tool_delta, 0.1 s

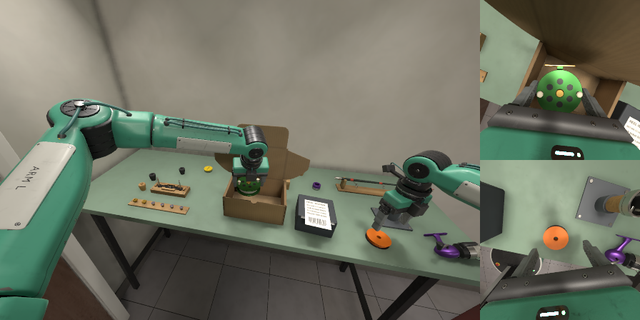R 467 450 384, 1 100 1, 98 -1 22, 92. L 34 410 529, -2 94 35, 100 0 5, 87. Base. Camera 531, 0 51 86, 100 -1 0

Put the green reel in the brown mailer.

R500500500 L495501533500500500494
